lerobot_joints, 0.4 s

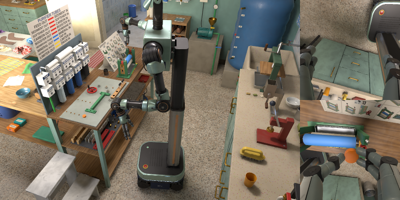R joints 16 65 58 60 -92 64, 399 -705 274, -1 0 -100, -4 -100 0, 20, tips 0 -18 146, 12 19 147, -12 20 147. L joints -20 9 109 -1 -111 90, 222 312 77, -36 17 -92, -5 -99 -16, 126, tips 0 75 145, 12 -74 147, -12 -74 147. Torso joints 934. Base. Camera -26 1473 1293, 7 -78 -62, -100 -8 -1
{"right_j1.pos": 16.4, "right_j2.pos": 65.4, "right_j3.pos": 58.3, "right_j4.pos": 60.3, "right_j5.pos": -92.3, "right_j6.pos": 63.8, "right_grip.pos": 16, "right_thumb_x.pos": 0.0, "right_thumb_y.pos": -17.9, "right_thumb_z.pos": 145.7, "right_index_x.pos": 11.5, "right_index_y.pos": 19.4, "right_index_z.pos": 146.7, "right_middle_x.pos": -11.5, "right_middle_y.pos": 19.8, "right_middle_z.pos": 146.6, "left_j1.pos": -19.7, "left_j2.pos": 8.6, "left_j3.pos": 109.3, "left_j4.pos": -1.0, "left_j5.pos": -111.1, "left_j6.pos": 89.9, "left_grip.pos": 100, "left_thumb_x.pos": 0.0, "left_thumb_y.pos": 75.1, "left_thumb_z.pos": 145.5, "left_index_x.pos": 11.5, "left_index_y.pos": -74.1, "left_index_z.pos": 146.5, "left_middle_x.pos": -11.5, "left_middle_y.pos": -74.1, "left_middle_z.pos": 146.5, "t1.pos": 934.1, "forward.pos": 0.0, "left.pos": 0.0, "turn_left.pos": 0.0}

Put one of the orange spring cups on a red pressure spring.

{"right_j1.pos": 23.4, "right_j2.pos": 61.5, "right_j3.pos": 41.0, "right_j4.pos": 53.7, "right_j5.pos": -86.2, "right_j6.pos": 57.9, "right_grip.pos": 5, "right_thumb_x.pos": 0.0, "right_thumb_y.pos": -12.0, "right_thumb_z.pos": 143.5, "right_index_x.pos": 11.5, "right_index_y.pos": 14.7, "right_index_z.pos": 145.3, "right_middle_x.pos": -11.5, "right_middle_y.pos": 15.4, "right_middle_z.pos": 145.5, "left_j1.pos": -19.7, "left_j2.pos": 8.7, "left_j3.pos": 109.2, "left_j4.pos": -0.9, "left_j5.pos": -111.0, "left_j6.pos": 89.9, "left_grip.pos": 100, "left_thumb_x.pos": 0.0, "left_thumb_y.pos": 75.2, "left_thumb_z.pos": 145.4, "left_index_x.pos": 11.5, "left_index_y.pos": -74.1, "left_index_z.pos": 146.5, "left_middle_x.pos": -11.5, "left_middle_y.pos": -74.1, "left_middle_z.pos": 146.5, "t1.pos": 934.2, "forward.pos": 0.0, "left.pos": 0.1, "turn_left.pos": 0.0}
